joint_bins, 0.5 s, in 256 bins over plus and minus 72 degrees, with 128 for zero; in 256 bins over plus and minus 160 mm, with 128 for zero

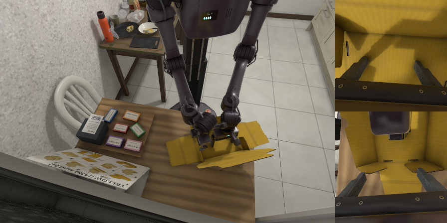R joints 11 -9 2 81 -38 -106 -54, 455 -131 101, -18 -1 -98, 98 5 -18, 109. L joints 12 -7 -32 67 14 -74 20, 473 4 16, 11 0 -99, 3 -100 0, 100. Torso joints 908. Base. Camera 804 -308 906, -55 6 -83, 18 98 -5

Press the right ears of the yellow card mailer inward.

117 133 121 138 131 138 128 231 128 128 128 128 128 128 128 232 128 128 128 128
